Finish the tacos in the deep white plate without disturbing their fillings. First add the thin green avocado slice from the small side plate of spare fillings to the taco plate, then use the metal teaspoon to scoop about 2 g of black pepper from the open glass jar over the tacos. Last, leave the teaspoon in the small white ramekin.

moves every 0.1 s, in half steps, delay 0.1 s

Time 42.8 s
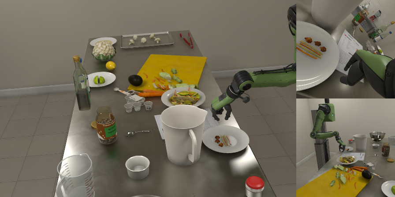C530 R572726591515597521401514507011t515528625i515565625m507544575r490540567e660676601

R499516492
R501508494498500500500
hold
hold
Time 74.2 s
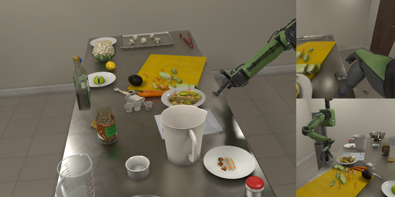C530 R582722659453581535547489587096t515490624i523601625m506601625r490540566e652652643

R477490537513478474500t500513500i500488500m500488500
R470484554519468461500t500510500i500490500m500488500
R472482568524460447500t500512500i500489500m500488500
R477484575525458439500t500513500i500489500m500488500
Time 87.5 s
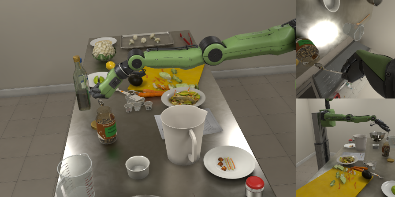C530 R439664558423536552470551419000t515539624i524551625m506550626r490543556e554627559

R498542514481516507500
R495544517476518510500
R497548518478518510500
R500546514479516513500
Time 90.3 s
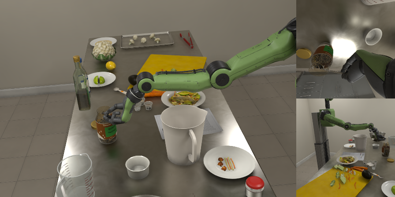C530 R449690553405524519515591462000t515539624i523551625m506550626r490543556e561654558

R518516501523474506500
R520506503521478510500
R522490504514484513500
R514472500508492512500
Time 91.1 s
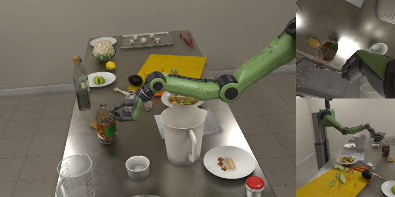C530 R455685552401511500511598485000t515539624i523551625m506550626r490543556e570668559

R500490500
hold
R500498500500500500500
hold
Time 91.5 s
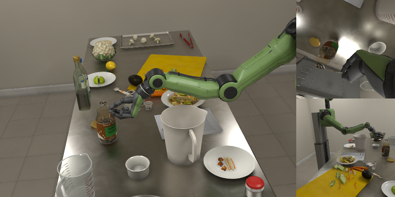C530 R455682552401511500511598485000t515539624i523551625m506550626r490543556e569668559

hold
hold
hold
R499498504
R498496512502502500500
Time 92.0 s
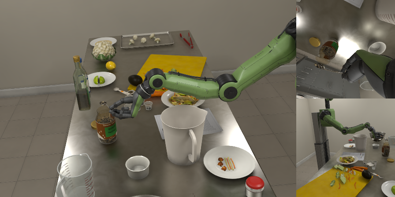C530 R455682552401511500511598485000t515539624i523551625m506550626r490543556e569668559

R499494526502504502500
R499490542503506505500
R500484569507508507500
R502478590510510510500
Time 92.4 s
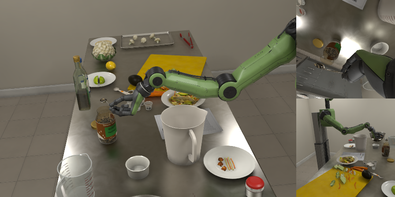C530 R455681557401510503509599486000t515539624i523551625m506550626r490543556e569668561

R509478601512512510500
R514476604512512510500
R520478605513512508500
R528482605515512509500
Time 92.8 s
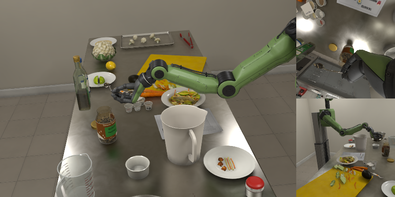C530 R456676578401502512501600494000t515539624i523551625m506550626r490543556e572671571

R539488602515512507500
R548494598513512504500
R559502590514512502500
R571512580512512500500
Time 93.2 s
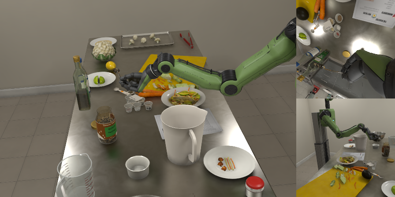C530 R466673602402495522496600506000t515539624i523551625m506550626r490543556e581678587

R582522563510512500500m500492495
R591530547507510497500
R596540531503510494500
R596544519499510494500
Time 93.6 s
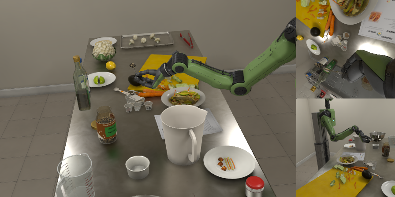C530 R484679615404495529499599513000t515539624i523551625m507550625r490543556e597686599

R594550510495512493500
R590554506489516492500
R587558503483520493500
R582558498476524496500
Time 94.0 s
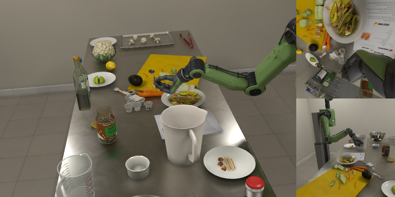C530 R505690617408502538505600506000t515539624i523551625m507550625r490543556e614690605

R570550496474528499500
R554540495471530503500
R537526496472530507500
R525514496472528511500
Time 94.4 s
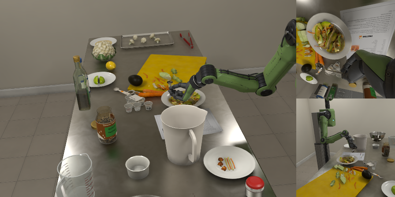C530 R518700617416510553504599488000t515539624i523551625m507550625r490543556e621692606

R517506495473528514500
R511500496473528516500
R503490496475528518500
R494482499474526520500
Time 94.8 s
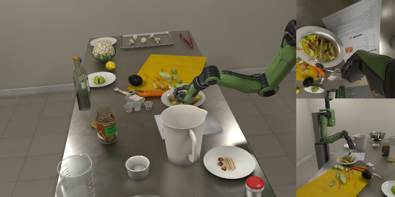C530 R523702617429516569488593466000t515539624i523551625m507550625r490543556e623692606

R490476500476526522500
R489474504476526522500
R491476506476526522500
R494478511476526522500
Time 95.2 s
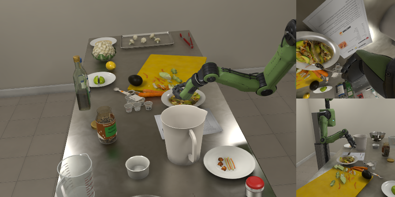C530 R521697618441519578466582454000t515539624i523551625m507550625r490543556e620691607

R495476515476526522500
R495474519478526522500
R494476521478526522500
R496478522476528522500
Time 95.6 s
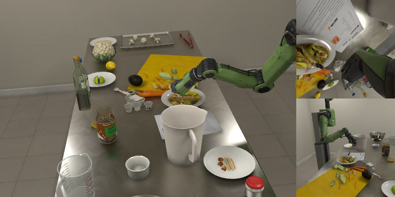C530 R521693621452524584446567450000t515539624i523551625m507550625r490543556e619689610

R498480522476528522500
R498480524478526521500
R500482524478526521500
R500482524476526522500
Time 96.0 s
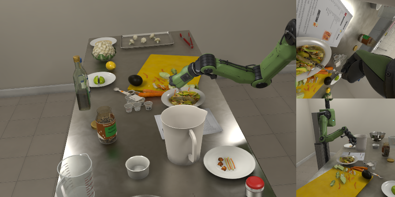C530 R521688627466534588425546453000t515539624i523551625m507550625r490543556e617684616

R500482524475526524500
R500482524476526522500
R500484522478524521500
R499486518482520519500
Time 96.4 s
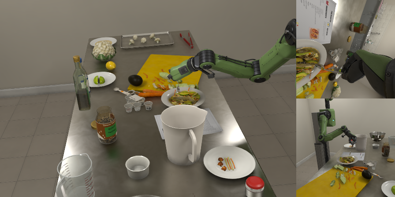C530 R521685631475544587412527461000t515539624i523551625m507550625r490543556e617681620

R500490512487512514500
R501492506493508507500
R502496502497504504500t501516494i498494497m498492496
hold
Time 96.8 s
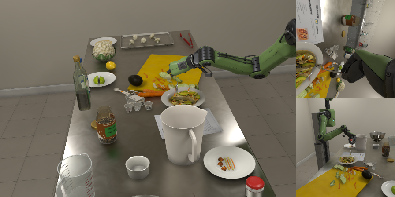C530 R521683634480550584406513469000t515539624i523551625m507550625r490543556e617678623

R500500500
hold
hold
hold
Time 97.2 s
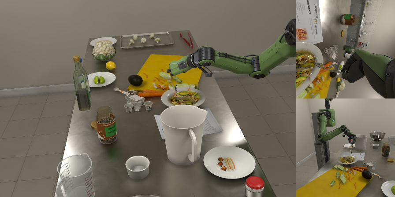C530 R521683634480550584406513470000t515540624i523552625m505550625r490543556e618678624

hold
R496498501
R487494504
R472488507
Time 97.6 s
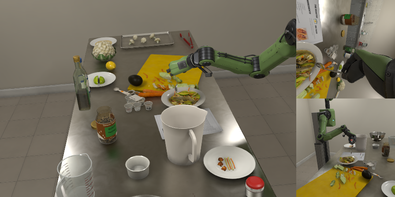C530 R520683635480550584406513470000t515540624i523552625m505550625r490543556e616678623

R454484510502500498500
R423476513502496498500
R396468512503494496500
R384464502503488494500
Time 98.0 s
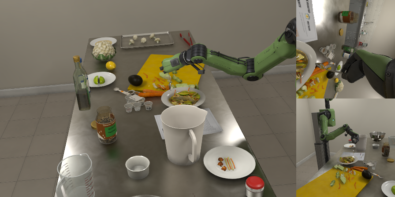C530 R510679637479550584406514469000t515540624i523552625m505550625r490543556e607679618

R381466485503484492500
R384466467503480492500
R386466454503476492500
R393466438505472493500
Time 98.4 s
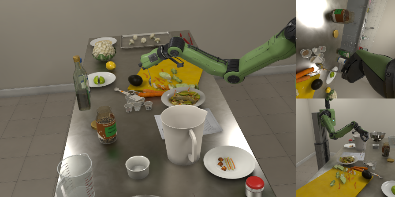C530 R485672635473550583411520459000t515540624i523552625m505550625r490543556e584672604

R399468427507470493500
R407470417507470493500t500515494
R412470409509468495500
R422470401511466496500
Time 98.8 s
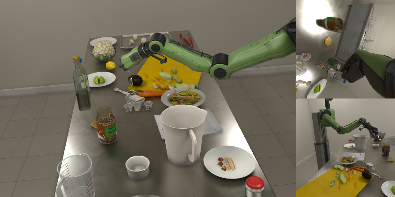C530 R463665621460548578422527443000t515540624i523552625m505550625r490543556e567658590

R431472394513466496500
R441476388515466497500
R448482383515466495500
R460490379517466495500
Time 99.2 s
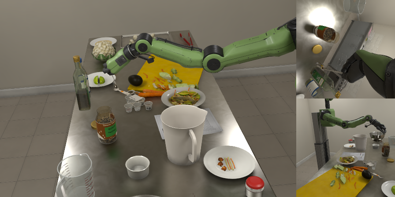C530 R445659595441542569442537427000t515540623i523552625m505550625r490543556e556639574

R471500377519464495500
R485516380517466493500
R495522388516470491500
R503524413514476492500
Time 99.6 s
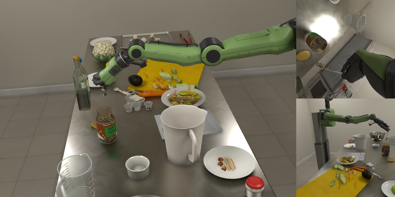C530 R439660570427537557463549421000t515540623i523552625m505550625r490543556e554628563

R506516440511482496500
R506514467505490497500
R503508482502496498500
R501502492500498498500
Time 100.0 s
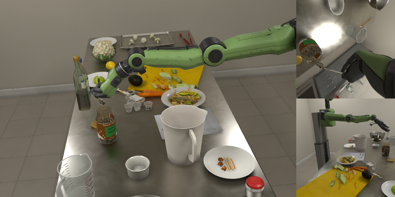C530 R440664558422536551474555421000t515540623i523552625m505550625r490543556e554629559

hold
hold
Rt499515494
hold
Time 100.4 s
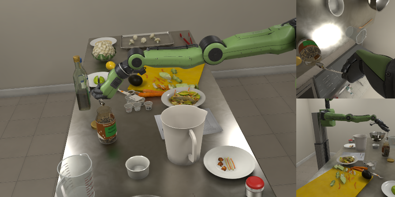C530 R440664557422536550475556421000t515540623i523552625m505550625r490543556e554627559

R502502502502500498500
R501506504500500498500
R501516508494506501500
R498528510485514505500
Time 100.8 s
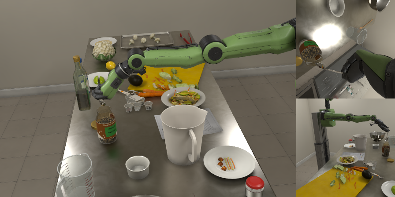C530 R440665558422537551475556421000t515540623i523552625m505550625r490543556e554626559

R496540513480518509500
R495542515478518510500
R497542516476518510500
R498540514476518512500
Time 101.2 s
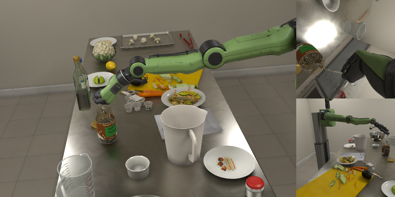C530 R440674562427541555459539417000t515540623i523552625m505550625r490543556e555634561

R500542510482514511500
R503546507490506508500
R506546503501500504500
R510544504508496499500
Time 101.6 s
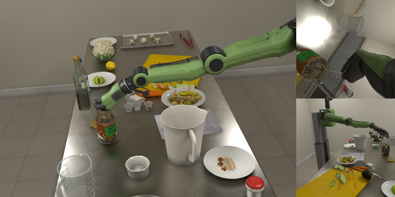C530 R440683563428541556452529417000t515540623i523552625m505550625r490543556e556639562

R512534502517490495500
R512522502526484490500
R511512498530480489500
R509508495528480489500
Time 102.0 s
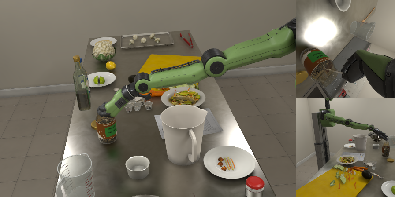C530 R443689564424535555463546419000t515540623i523552625m505550625r490543556e557642562

R509506495526480488500
R507504495528480489500
R507502493528478491500e497498495
R506498491526478490500e501502496
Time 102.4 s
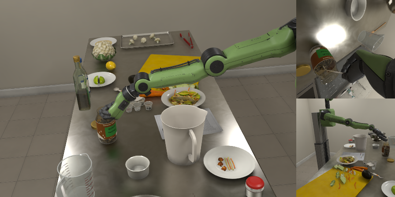C530 R444690562418531549480565426000t515540623i523552625m505550625r490543556e556640561

R506498489526476490500e501504496
R505494485526476492500e501504494
R507496485524476492500
R509496485523474494500
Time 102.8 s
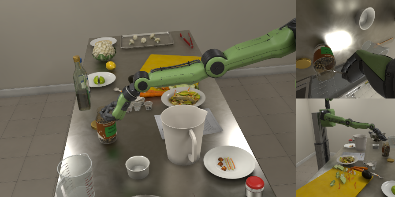C530 R445689559412528539497578438000t515540623i523552625m505550625r490543556e557642560

R511500486525474494500
R515502486525474496500
R516502489523474496500
R518506489523474498500
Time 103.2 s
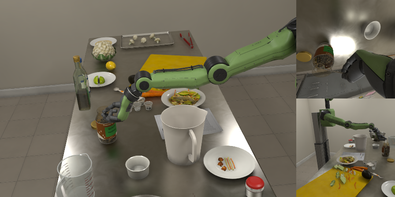C530 R447689556407525527510587452000t515540623i523552625m505550625r490543556e559648559

R518506491524472500500
R519508493524472502500
R519510497523474506500
R518512499523476510500
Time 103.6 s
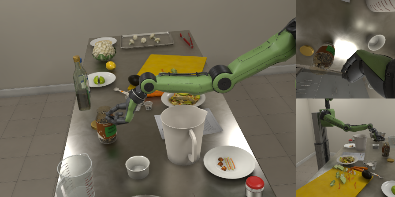C530 R451691553403520510517595473000t515540623i523552625m505550625r490543556e565660559

R520502502518480511500t499514494i499494498m500491495
R518486503512486514500
R512468502506494513500
R506458499501498508500
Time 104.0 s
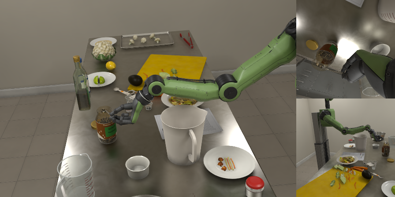C530 R455688553401511501510598485000t515539623i523552625m506550625r490543556e570669559

R502462498
R500472500500500500500
R498482500
R498490500
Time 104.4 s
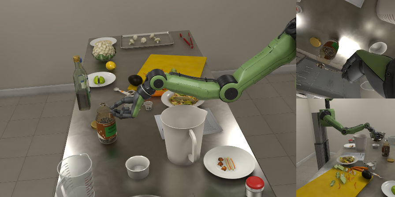C530 R455682553400510501510598485000t515539623i523552625m506550625r490543556e570668559

hold
hold
hold
hold
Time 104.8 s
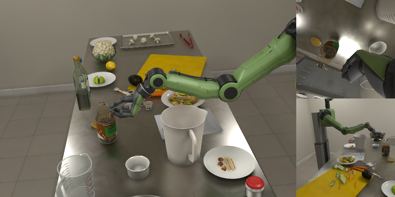C530 R455681553400510501510598485000t515539623i523552625m506550625r490543556e570668559

R501500506
R500500512502502500500
R499498526504504501500
R500498545506506503500
R504500570508508503500
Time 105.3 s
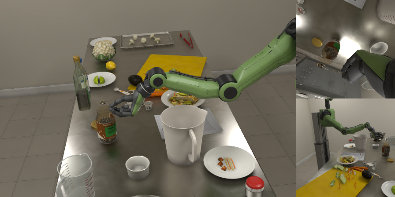C530 R455681557400509503509599486000t515539623i523552625m506550625r490543556e570669562

R508502591510510504500
R512500604511512504500
R516504604513512504500
R522506605513512504500
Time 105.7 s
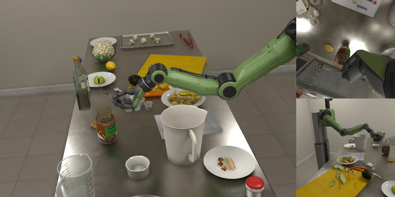C530 R457681576401506511505600493000t515539623i523552625m506550625r490543556e573672572

R528508605514512502500
R535510602514512502500
R541512599514512500500
R550512596514512500500
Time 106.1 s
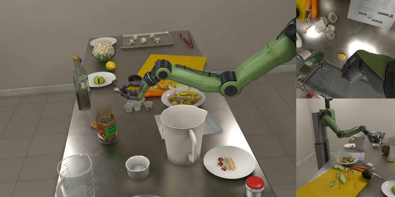C530 R464684599402503520503600503000t515539623i523552625m506550625r490543556e579677584

R557512591512512500500
R566514585513514498500
R574510576511512498500
R585506562508514499500
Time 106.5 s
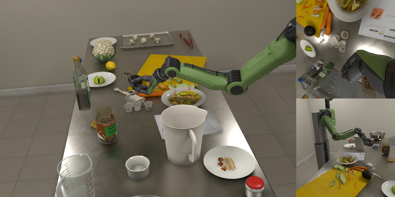C530 R475686616404501528505599511000t515539623i523552625m506550625r490543556e587681593

R595506547506514499500
R600510532500516498500
R602516522494520497500
R598528511489524496500
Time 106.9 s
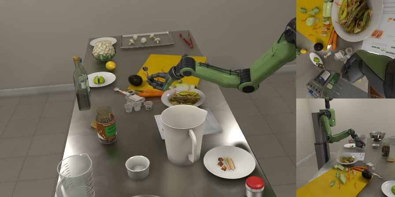C530 R497688627408502540508599514000t515539623i523552625m506550625r490543556e608686608

R591540504482528497500
R579544500478532498500
R563540497475532502500
R548530494474532508500
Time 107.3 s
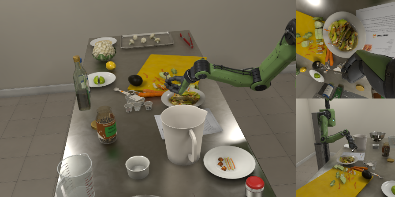C530 R515696628417509555511599500000t515539623i523552625m506550625r490543556e617688611

R534522492474532512500
R524514492475532514500
R517508493477530514500
R511502494477528516500
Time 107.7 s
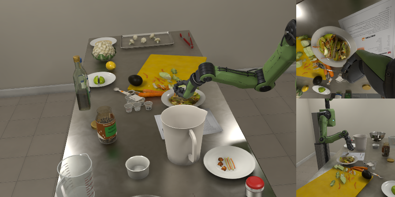C530 R524701628432516572499597477000t515539623i523552625m506550625r490543556e621689611

R505496497478528521500
R498486500478528522500
R492478501479526525500
R489476502479526525500t500514494i499493497
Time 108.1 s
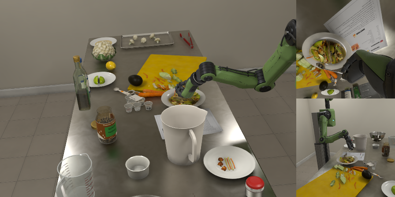C530 R525700628446519582478591464000t515539623i523552625m506550625r490543556e620688611

R491478505479526525500
R492478509481526525500
R496478513481526525500
R497476518481528525500
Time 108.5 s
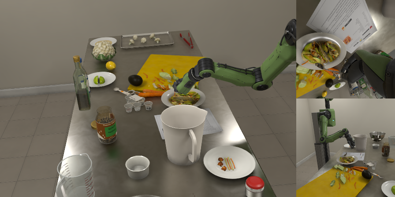C530 R524696629457523587457580458000t515539623i524552625m506550625r490543556e618687612

R497476520482528523500
R498478522482528523500
R500480520481528525500
R502480523481528525500
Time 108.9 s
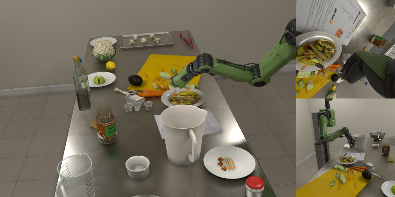C530 R524691634473530592432562460000t515539623i524552625m506550625r490543556e616683617

R502482523481528525500
R502482525483526525500
R502482523483526525500
R504482523481528525500
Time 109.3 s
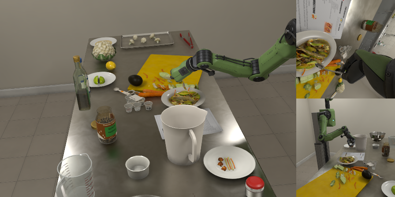C530 R525688638484538591417544467000t515539623i524551625m506550625r490543556e616680621

R504482523481526525500
R502484521484524524500
R503486517486520520500
R502490511491514515500
